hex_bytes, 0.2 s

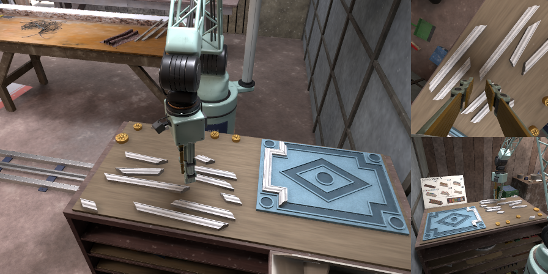R -48 685 657, 2 100 0, -31 1 95, 34. Base. Camera 786, 1 64 77, 100 -1 0

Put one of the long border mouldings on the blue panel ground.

A349077FA800808A23CE3800800800
